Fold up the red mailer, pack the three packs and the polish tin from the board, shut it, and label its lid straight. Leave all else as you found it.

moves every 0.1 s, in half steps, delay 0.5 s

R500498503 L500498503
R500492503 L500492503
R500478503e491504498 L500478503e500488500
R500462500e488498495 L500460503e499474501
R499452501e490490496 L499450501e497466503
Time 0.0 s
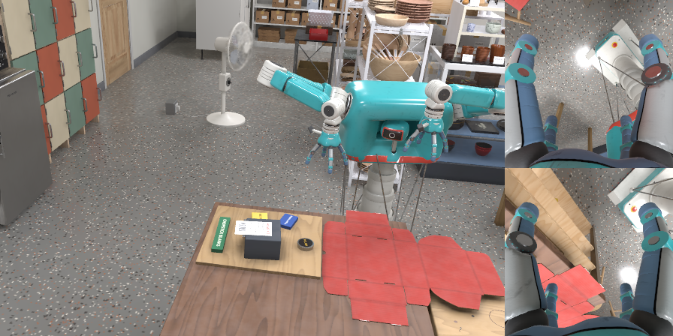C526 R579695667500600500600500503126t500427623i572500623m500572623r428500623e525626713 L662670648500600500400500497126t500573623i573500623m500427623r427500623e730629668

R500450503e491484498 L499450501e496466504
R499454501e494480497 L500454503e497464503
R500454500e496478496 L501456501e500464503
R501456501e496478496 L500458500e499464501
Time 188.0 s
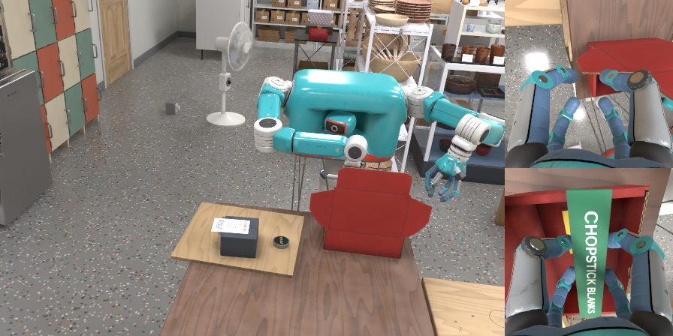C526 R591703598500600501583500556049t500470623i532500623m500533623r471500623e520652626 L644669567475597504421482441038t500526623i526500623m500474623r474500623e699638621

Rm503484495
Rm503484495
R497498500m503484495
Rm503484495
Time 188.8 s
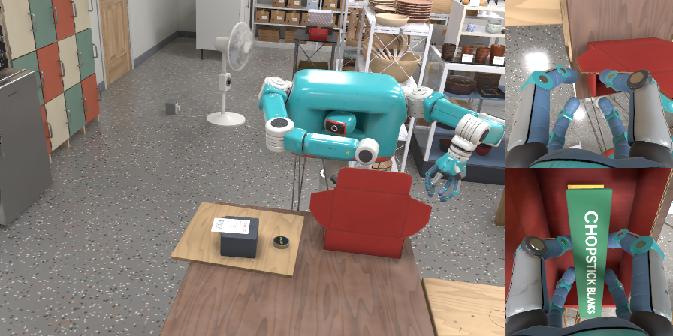C526 R596704595501600500581500559049t500470623i532500623m500533623r471500623e530652626 L644669567475597504421482441038t500526623i526500623m500474623r474500623e698638621

R498546496m503484496r514499496
R498566496m503484495e507528504
R500568500m503484495
R500558503m503484495
R500544503m503484495
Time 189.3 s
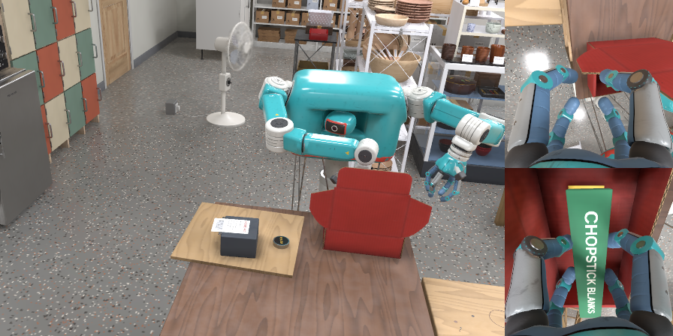C526 R596704595501600500581500559049t500470623i532500623m500533623r471500623e530652626 L644669567475597504421481441038t500526623i526500623m500474623r474500623e698638621

R500528503m503484495
R501516501m503484495
R501508501t500506498i491500498m502492498r507500498
Rt500501500i499500500m500499500r501500500
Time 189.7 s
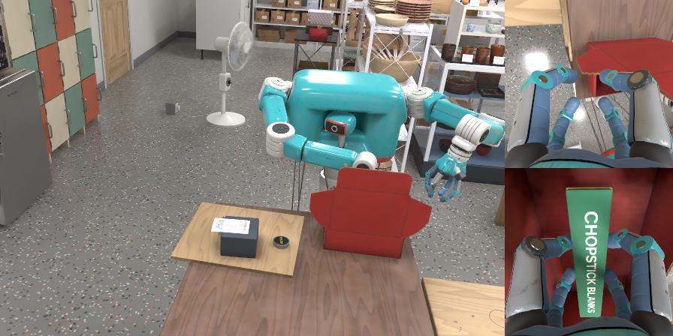C526 R595716594500600500581500559049t500470623i532500623m500533623r471500623e531657627 L644669567475597504421482441038t500526623i526500623m500474623r474500623e698638621

R499498501t500499500i501500500m500501500r499500500
Rt500497500i502500500m500502500r497500500
Rt500496500i503500500m500503500r496500500
Ri503500500m500504500
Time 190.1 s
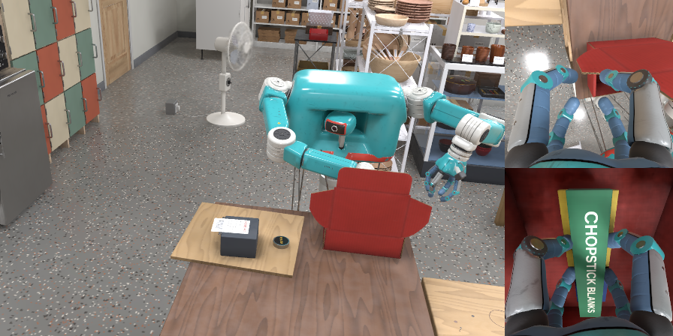C526 R595724594501600500581500559049t500470623i532500623m500533623r471500623e532662628 L644669567475597504421481441038t500526623i526500623m500474623r474500623e698638621

Rt500498500i503500500m500504500r497500500
Ri501500500m500504500r499500500
Ri499500500m500504500
hold
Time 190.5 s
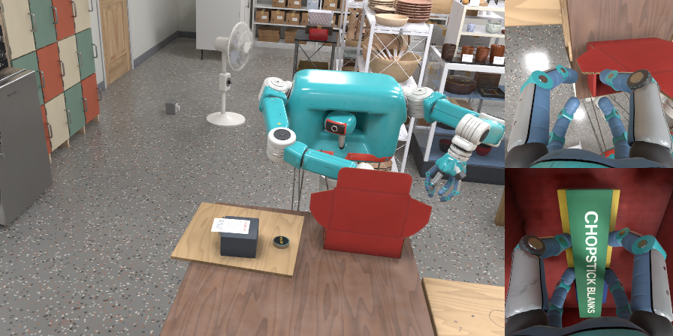C526 R595725594501600500581500559054t500467623i535500623m500535623r468500623e532662628 L644669567475597504421481441038t500526623i526500623m500474623r474500623e698638621

hold
hold
hold
R500480503
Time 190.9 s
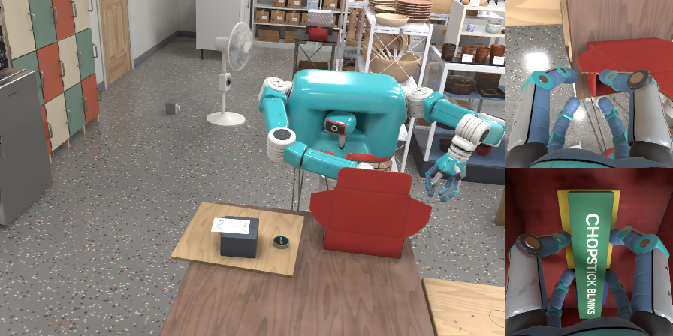C526 R595725594501600500581500559060t500465623i537500623m500538623r465500623e532662628 L644669567475597504421482441038t500526623i526500623m500474623r474500623e698638621

R500460503
R500440500t500499500m500498501r498500500
R493426505t500495500i504500500m500500501r495500500
R460428529i505500500r494500500
R423436551500498500500i504500500m500501500r496500500
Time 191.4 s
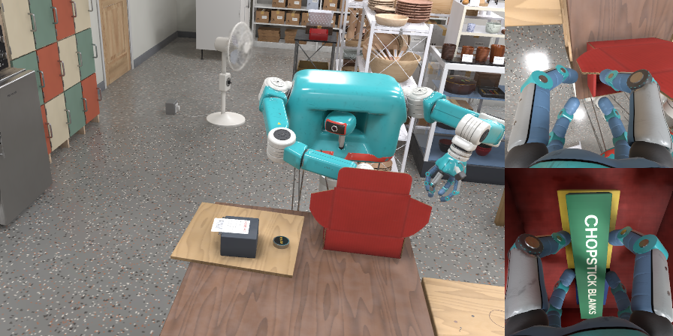C526 R595725594501600500581500559062t500465623i536500623m500540623r465500623e532662628 L644669567475597504421482441038t500526623i526500623m500474623r474500623e698638621

R393456551
R381472540e378486523
R375488526
R373496514
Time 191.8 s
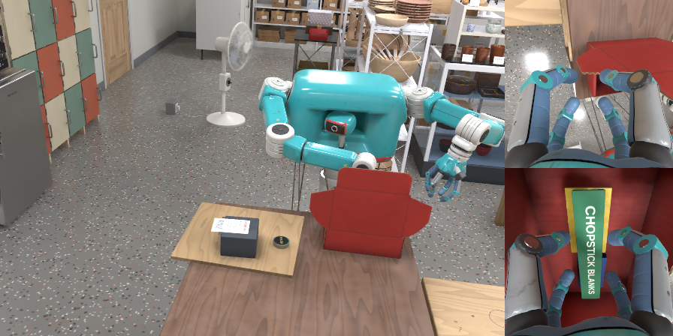C526 R595713594501600500581500559063t500463623i537500623m500540623r464500623e530656627 L644669567474597504421481441038t500526623i526500623m500474623r474500623e698638621

R372506497
R377512480
R392518452
R412520424
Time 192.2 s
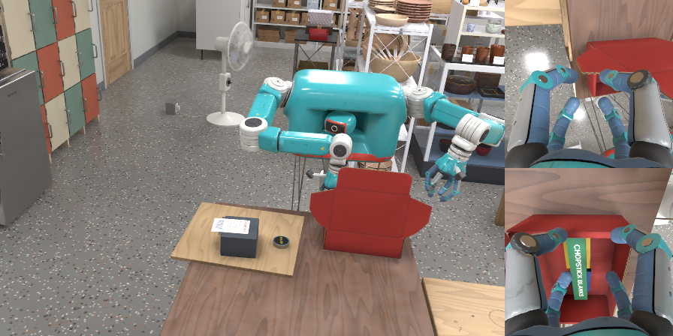C526 R574703604501600499580500559067t500460623i540500623m500540624r460500623e505652629 L644668567474597504421481441038t500526623i526500623m500474623r474500623e698638621

R453520400
R491516391500502503500
R506508429
R505500477499500501500
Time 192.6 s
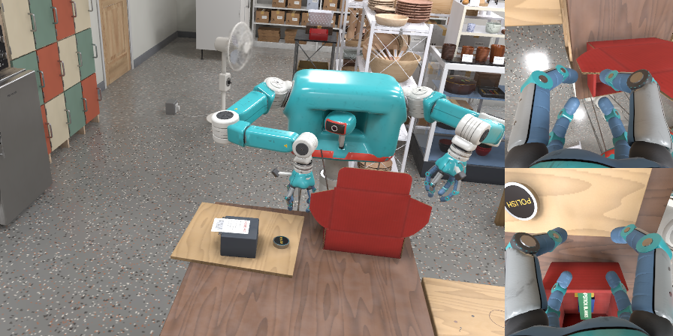C526 R546705603501600500580500559067t500460623i540500623m500541624r460500623e483652640 L644669567475597504421482441038t500526623i526500623m500474623r474500623e698638621

hold
hold
hold
hold
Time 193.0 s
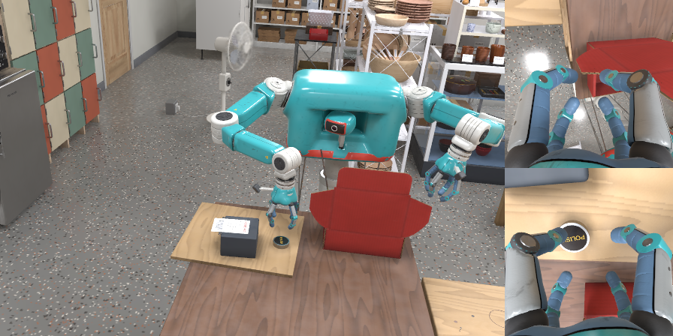C526 R534709583501600501581499559067t500460623i540500623m500541624r460500623e487653637 L644669567475597504421482441038t500526623i526500623m500474623r474500623e699638621

R503496503
R504496501
hold
hold
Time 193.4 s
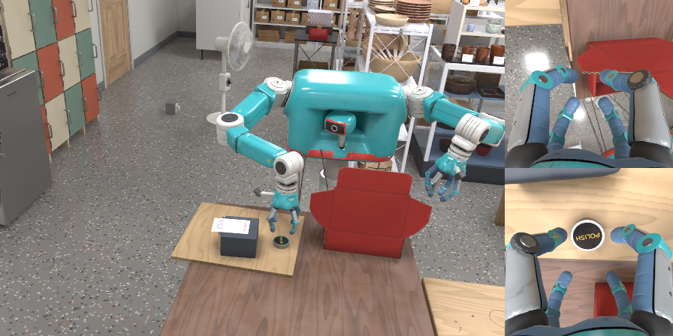C526 R535710580500600500581500559067t500460623i540500623m500541624r460500623e489653636 L644668567475597504421481441038t500526623i526500623m500474623r474500623e699638621

hold
R496524502
R494552500i499500500m500499500r501500500
R496560502
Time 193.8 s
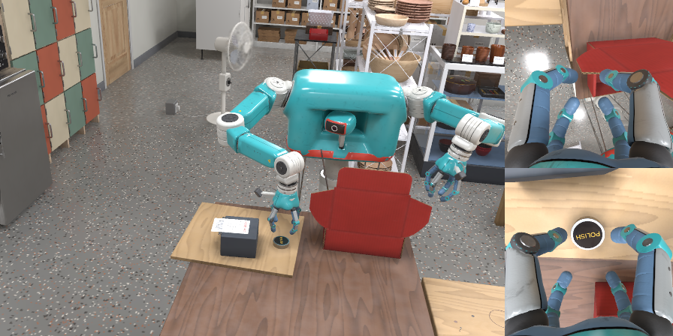C526 R535710579500600500581500559067t500460623i540500623m500541624r460500623e489653636 L644669567475597504421481441038t500526623i526500623m500474623r474500623e699638621

R500550503t500501500
R500536503t500505499i494500499m500493499r506500499
R499524501t500502500i498500500m500498500r502500500
R500514503t500505499i493500499m500493499r507500499
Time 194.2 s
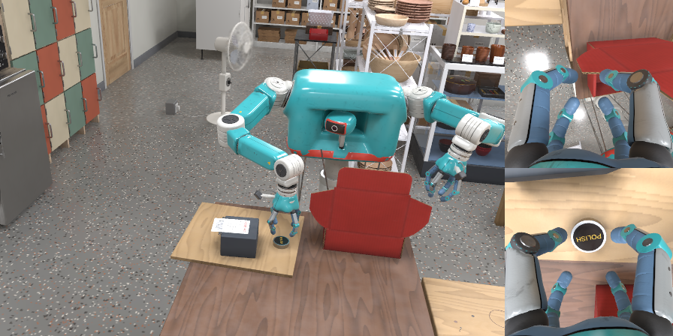C526 R535714579500600500581500559067t500460623i540500623m500541624r460500623e489654636 L644669567475597504421481441038t500526623i526500623m500474623r474500623e699638621

R501506501t500504500i497500500m500496500r503500500
Rt500505500i496500500m500495500r504500500
Rt500504500i496500500m500495500r504500500
R499500501t500504500
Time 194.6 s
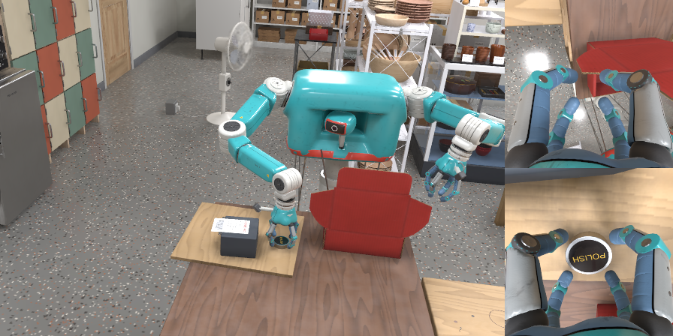C526 R534724579500600500581500559061t500463623i537500623m500537623r463500623e491660637 L644669567475597504421481441038t500526623i526500623m500474623r474500623e698638621

Rt500499500i501500500m500495500r501500500
Rt500499500r499500500
Rt500503499i495500499m500496499r504500499
Rt500509498i488500497m500489497r511500497
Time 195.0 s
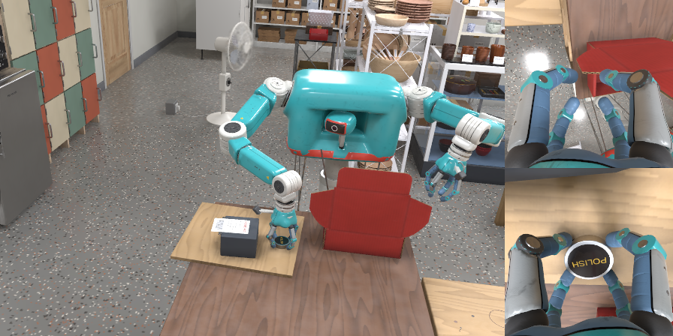C526 R535725579500600500581500559054t500467623i533500623m500534623r467500623e491661637 L644668567475597504421481441038t500526623i526500623m500474623r474500623e699638621

Rt500513497i482500495m500483495r517500495
Rm500483495r517500495
R499498501
R499492501t500511496
R500480508e492486500
R506450544499498499500e462472514
R515424581e444464525
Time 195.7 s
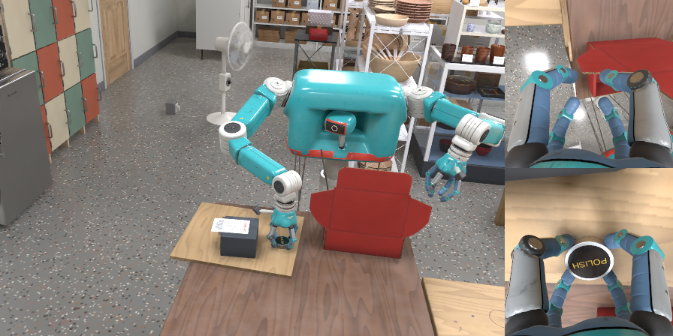C526 R535726579500600500581500559049t500469623i531500623m500532623r469500622e491661637 L644669567475597504421481441038t500526623i526500623m500474623r474500623e698638621

R543420589497496497500
R577428576497496497500
R606442554497496497500
R620458535
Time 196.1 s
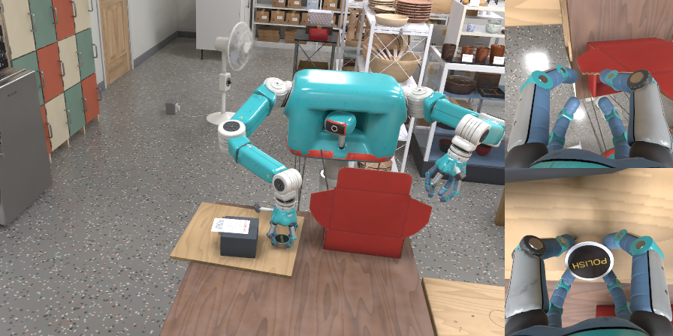C526 R535723581500600500581500559048t500470623i531500623m500531623r469500622e490660637 L644669566475597504421482441038t500526623i526500623m500474623r474500623e698638621

R629470516
R633480503503500500500
R633488492503502500500
R629496480503504503500
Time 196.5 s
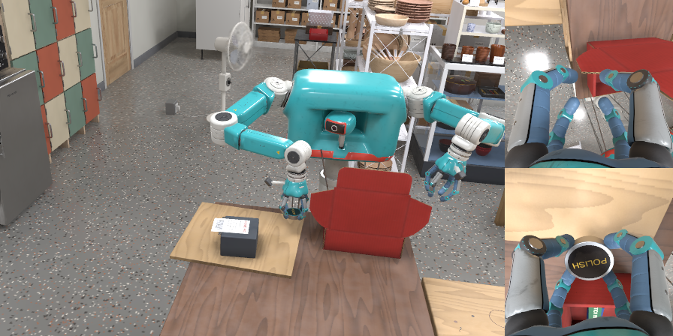C526 R547707598502600497579500561048t500470623i531500623m500531623r469500622e484653639 L644668567475597504421482441038t500526623i526500623m500474623r474500623e698638621

R626504466503504503500
R616508460501504501500
R570504474
R522500493
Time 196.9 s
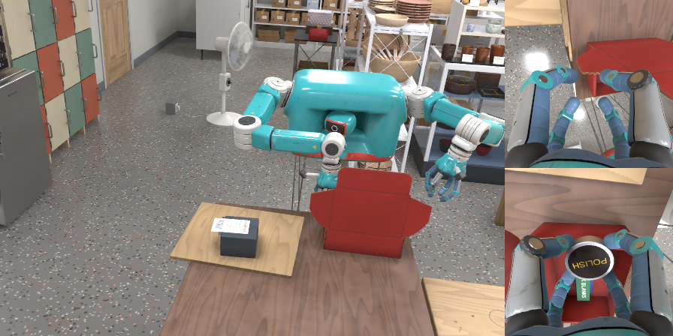C526 R575702601502600498579499562048t500470623i531500623m500531623r469500622e503652630 L644669567475597504421482441038t500526623i526500623m500474623r474500623e698638621

Ri484501495r516501495
Ri484501495r516501495
R500496500i484501495r516501495
Ri484501495r516501495
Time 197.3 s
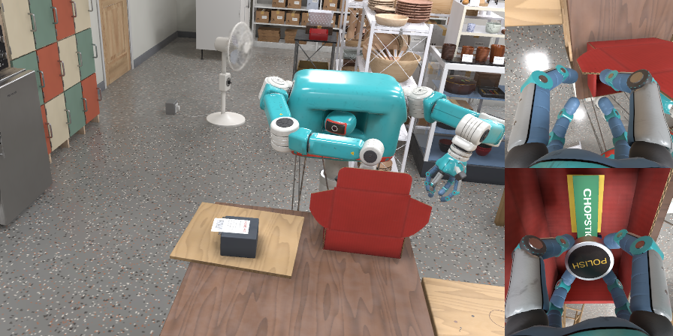C526 R601703594500600501581500559048t500470623i531500623m500531623r469500622e534651626 L644669567475597504421481441038t500526623i526500623m500474623r474500623e699638621

R499510501i484502495r516502495
R500536500i484502495r516502495
R501554501i484502495r516502495e504524504
R500558503i484502495r516502495
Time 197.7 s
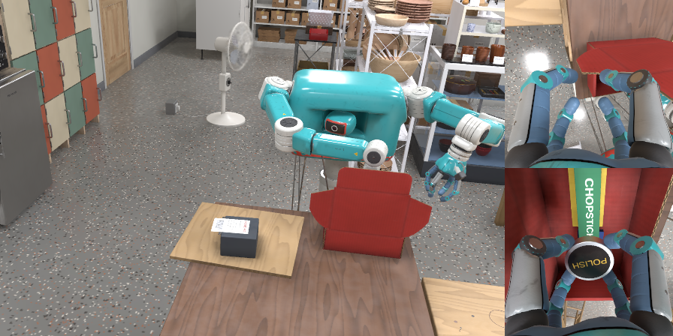C526 R602704593500600500581500559048t500470623i531500623m500531623r469500622e537651627 L644669567475597504421481441038t500526623i526500623m500474623r474500623e699638621

R500546503i484502495r516502495
R500534503i484502495m499484495r516502495
R500524500i484502495m499484495r516502495
R499514501i484502495m499484495r516502495
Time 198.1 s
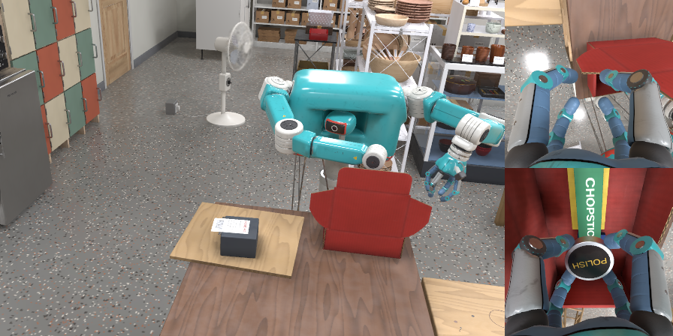C526 R602709593500600500581499559048t500470623i531500623m500531623r469500622e538653627 L644669567475597504421481441038t500526623i526500623m500474623r474500623e699638621

R500506503t500506498i492501498m500492498r508501498
Rt500501500i499500500m500499500r501500500
Rt500499500i501500500m500501500r499500500
Rt500497500i502500500m500503500r498500500
